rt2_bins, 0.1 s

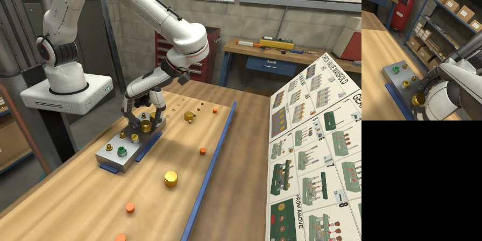R 517 -240 81, 0 0 -100, -99 -13 0, 40, tips 21 35 177, 34 96 178, 9 96 178, -14 57 89, -31 56 79. Base. Camera 694 -722 454, -10 81 -58, 99 16 6

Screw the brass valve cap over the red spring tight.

0 128 129 128 129 128 170 182 128 128 128 128 128 128 128 128 128 128 128 128 128 128 128 128 128 128
